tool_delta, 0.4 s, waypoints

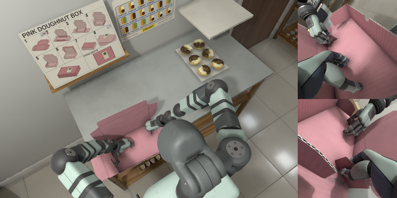R -64 1168 464, -9 99 15, -98 -7 -17, 0, tips 14 35 104, 17 44 106, 3 43 105, -10 42 101. L -211 1163 341, -13 99 -10, -76 -16 -63, 63, tips 12 -1 105, 18 -79 106, 4 -74 106, -10 -78 102. Base. Camera 1987, -6 86 50, 100 7 0

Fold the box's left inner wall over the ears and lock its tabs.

R500497508501500500500t499518491i500486494m500495498r500499499 L513529428500500501518t500517496i500484496m499479496r500483497 B500500500
